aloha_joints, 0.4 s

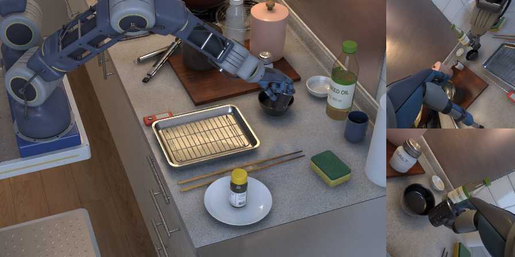R joints 38 44 32 100 53 -9 -85, 814 -260 109, 17 -10 -98, 98 9 16, 13, tips 12 39 103, 20 49 105, 5 81 106, -8 36 47. L joints -11 -4 20 124 -35 31 57, 567 -43 286, 0 0 -100, -100 0 0, 81, tips 13 10 103, 18 -89 104, 3 -89 105, -11 -90 102. Torso joints 605. Camera 156 -1513 1192, 24 72 -65, 95 -33 -1
[-0.201, -0.067, 0.350, 2.172, -0.603, 0.548, 0.999, 1.00, 0.013, 0.010, 0.103, 0.018, -0.089, 0.104, 0.003, -0.089, 0.105, -0.011, -0.090, 0.102, 0.661, 0.771, 0.567, 1.745, 0.926, -0.158, -1.486, 0.17, 0.012, 0.039, 0.103, 0.020, 0.049, 0.105, 0.005, 0.081, 0.106, -0.008, 0.036, 0.047, 0.605]

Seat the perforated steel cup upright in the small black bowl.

[-0.201, -0.067, 0.350, 2.172, -0.603, 0.549, 1.000, 1.00, 0.013, 0.010, 0.103, 0.018, -0.089, 0.104, 0.003, -0.089, 0.105, -0.011, -0.090, 0.102, 0.740, 0.906, 0.838, 1.824, 0.606, -0.472, -1.390, 0.00, 0.014, 0.046, 0.100, 0.019, 0.040, 0.102, 0.006, 0.081, 0.107, -0.008, 0.035, 0.047, 0.604]
